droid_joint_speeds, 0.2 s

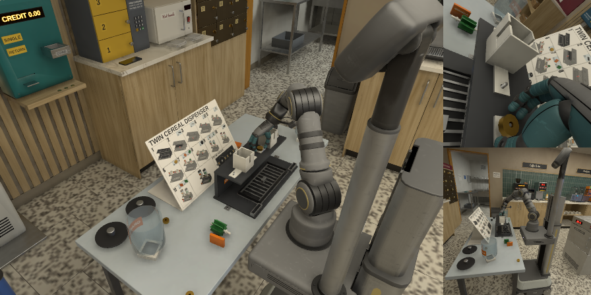R joints 36 27 -19 95 45 78 -125, 384 -239 157, 0 0 -100, 59 81 0, 34, tips 13 16 104, 21 62 105, 5 63 105. Torso joints 476. Base. Camera -108 693 887, 49 -66 -57, -81 -59 -1

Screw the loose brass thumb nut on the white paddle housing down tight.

[0.00, 0.01, 0.00, -0.02, 0.00, 0.01, 0.01, 0.61, 0.003, 0.014, 0.000, -0.004, -0.014, 0.000, -0.001, -0.006, 0.000, 0.000, 0.000, 0.000, 0.00]
